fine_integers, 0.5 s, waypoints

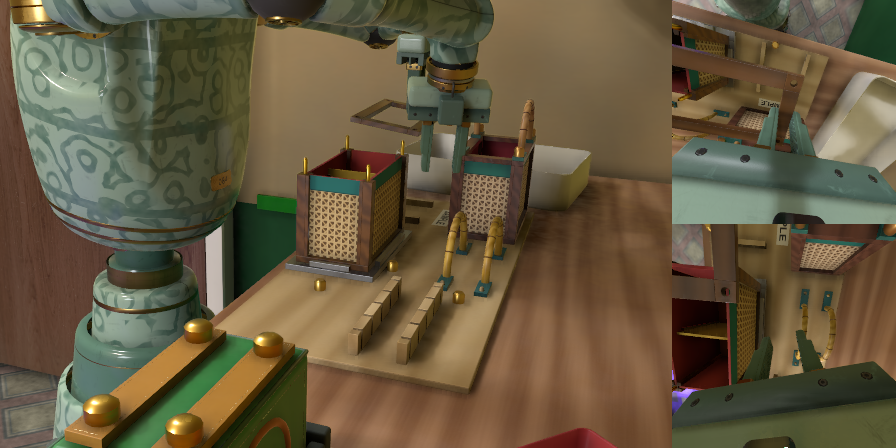R 488 56 161, -9 21 -97, 93 37 -1, 34. L 375 285 205, 0 1 -100, -6 100 1, 17. Base. Camera 753 -988 406, -36 88 -31, 92 39 3
48789,5570,16137,-16537,-24308,-1858,3380,37502,28458,20527,922,-31361,-227,1695,0,0,0

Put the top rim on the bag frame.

52004,5982,12427,-19943,-21289,-2889,3380,36426,16834,19309,895,-31354,-77,30,6,10,-2
